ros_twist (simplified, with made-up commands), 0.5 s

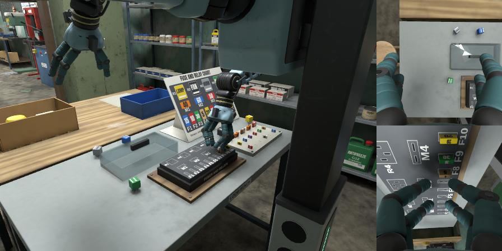R 230 -46 96, -6 38 -92, -100 -3 5, 24, tips 18 -20 131, 19 20 131, -19 16 129, -19 -16 130. L 436 294 368, 45 0 -89, 0 -100 0, 112, tips 19 66 131, 19 -66 131, -19 -66 131, -19 66 131. Base. Camera -220 600 491, 62 -69 -38, -74 -67 0

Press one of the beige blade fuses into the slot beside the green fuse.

right_twist: {linear: {x: 0.013, y: -0.002, z: -0.028}, angular: {x: 0.00, y: 0.00, z: 0.00}}
right_gripper: {position: 0.026}
right_thumb: {thumb_x: 0.000, thumb_y: -0.003, thumb_z: 0.000}
right_index: {index_x: 0.000, index_y: 0.000, index_z: 0.000}
right_middle: {middle_x: 0.000, middle_y: 0.002, middle_z: 0.000}
right_ring: {ring_x: 0.000, ring_y: -0.002, ring_z: 0.000}
left_twist: {linear: {x: 0.000, y: 0.000, z: 0.000}, angular: {x: 0.00, y: 0.00, z: 0.00}}
left_gripper: {position: 0.112}
left_thumb: {thumb_x: 0.000, thumb_y: 0.000, thumb_z: 0.000}
left_index: {index_x: 0.000, index_y: 0.000, index_z: 0.000}
left_middle: {middle_x: 0.000, middle_y: 0.000, middle_z: 0.000}
left_ring: {ring_x: 0.000, ring_y: 0.000, ring_z: 0.000}
cmd_vel: {linear: {x: 0.000, y: 0.000}, angular: {z: 0.000}}
